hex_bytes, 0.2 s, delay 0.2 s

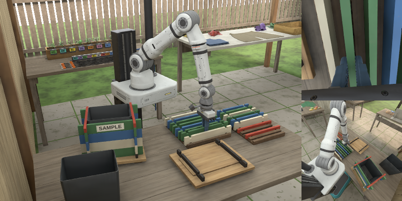R 276 815 1399, 0 100 0, -39 0 92, 11. Base. Camera 880, -1 41 91, 100 3 0

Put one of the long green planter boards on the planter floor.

82E776651800800800FFF800800800
